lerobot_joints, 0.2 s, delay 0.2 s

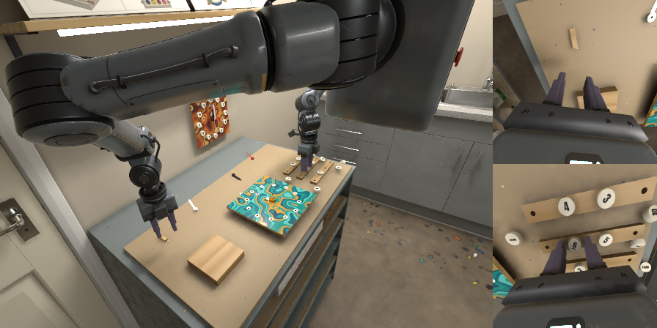R joints 70 54 -123 113 -47 -28 -40, 292 -284 43, 0 0 -100, 1 -100 0, 36. L joints 83 50 -120 93 -55 -6 -69, 451 338 103, 0 0 -100, -36 -93 0, 36. Torso joints 766. Base. Camera -86 584 633, 55 -66 -52, -79 -61 -7
{"right_j1.pos": 70.0, "right_j2.pos": 54.2, "right_j3.pos": -122.8, "right_j4.pos": 112.6, "right_j5.pos": -46.7, "right_j6.pos": -28.0, "right_j7.pos": -39.7, "right_grip.pos": 38, "left_j1.pos": 83.5, "left_j2.pos": 50.0, "left_j3.pos": -120.5, "left_j4.pos": 92.8, "left_j5.pos": -54.7, "left_j6.pos": -5.8, "left_j7.pos": -68.9, "left_grip.pos": 39, "t1.pos": 765.8, "forward.pos": 0.0, "left.pos": 0.0, "turn_left.pos": 0.0}

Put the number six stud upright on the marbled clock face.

{"right_j1.pos": 70.5, "right_j2.pos": 53.6, "right_j3.pos": -124.0, "right_j4.pos": 112.1, "right_j5.pos": -45.5, "right_j6.pos": -27.8, "right_j7.pos": -39.8, "right_grip.pos": 0, "left_j1.pos": 83.5, "left_j2.pos": 50.0, "left_j3.pos": -120.5, "left_j4.pos": 92.9, "left_j5.pos": -54.7, "left_j6.pos": -5.7, "left_j7.pos": -68.9, "left_grip.pos": 39, "t1.pos": 765.3, "forward.pos": 0.0, "left.pos": 0.1, "turn_left.pos": 0.0}
